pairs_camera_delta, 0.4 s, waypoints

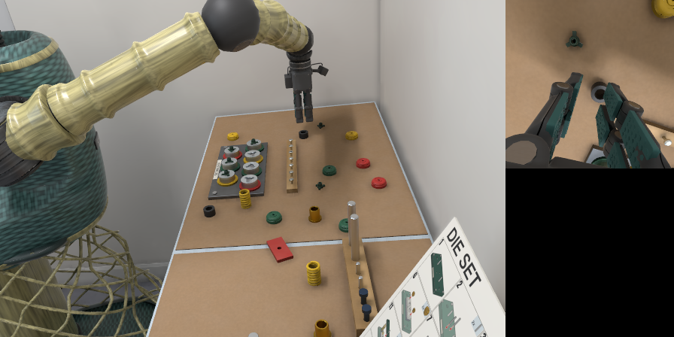R 158 -169 1492, 12 86 49, 1 49 -87, 29. Base. Camera 676, -13 -86 -49

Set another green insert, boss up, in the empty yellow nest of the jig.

position x=+65 y=-6 z=+32 rotation rx=+2.1 ry=+15.3 rz=+8.3 | base forward=+0 left=+0 turn_left=+0.0
